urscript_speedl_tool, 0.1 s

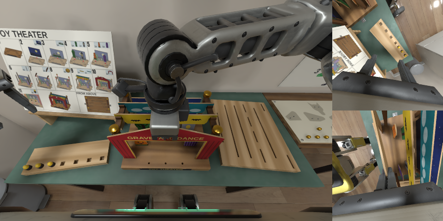R -2 286 150, 0 100 0, 1 0 100, 3. L -375 245 175, 0 100 0, -71 0 -71, 60. Base. Head 0 52. Camera 529, 0 79 61, 100 0 0

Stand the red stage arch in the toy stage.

speedl(in_tool([0.000, 0.000, 0.024, 0.00, 0.00, 0.00]), a=5) # right
rq_move(254) # right
speedl(in_tool([0.000, 0.000, 0.000, 0.00, 0.00, 0.00]), a=5) # left
rq_move(116) # left
set_base([0.000, 0.000, 0.00])
set_head([0.00, 0.00])
